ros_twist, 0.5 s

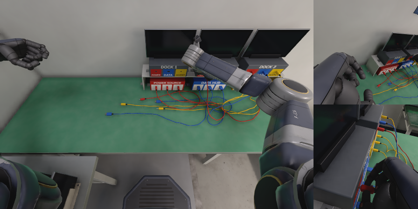R 645 -255 945, 48 -2 -88, -5 -100 0, 1, tips 15 36 106, 18 59 109, 7 45 62, -10 43 56, -22 42 51. L 478 385 1140, -16 -82 -56, -98 19 0, 12, tips 18 -28 107, 17 -66 108, 6 -43 74, -10 -40 66, -21 -39 59. Base. Head 0 54. Camera 105 1 1408, 59 0 -81, 0 -100 0

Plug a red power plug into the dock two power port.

right_twist: {linear: {x: -0.021, y: -0.002, z: -0.006}, angular: {x: 0.00, y: 0.00, z: 0.04}}
right_gripper: {position: 0.006}
right_thumb: {thumb_x: -0.004, thumb_y: -0.018, thumb_z: 0.008}
right_index: {index_x: -0.002, index_y: 0.020, index_z: 0.006}
right_middle: {middle_x: 0.000, middle_y: 0.000, middle_z: 0.000}
right_ring: {ring_x: 0.000, ring_y: 0.000, ring_z: 0.000}
right_little: {little_x: 0.000, little_y: 0.000, little_z: 0.000}
left_twist: {linear: {x: 0.000, y: 0.001, z: 0.000}, angular: {x: 0.00, y: 0.00, z: 0.00}}
left_gripper: {position: 0.012}
left_thumb: {thumb_x: 0.000, thumb_y: 0.000, thumb_z: 0.000}
left_index: {index_x: 0.000, index_y: 0.000, index_z: 0.000}
left_middle: {middle_x: 0.000, middle_y: 0.000, middle_z: 0.000}
left_ring: {ring_x: 0.000, ring_y: 0.000, ring_z: 0.000}
left_little: {little_x: 0.000, little_y: 0.000, little_z: 0.000}
cmd_vel: {linear: {x: 0.000, y: 0.000}, angular: {z: 0.000}}
head: {pan: 0.00, tilt: 0.00}
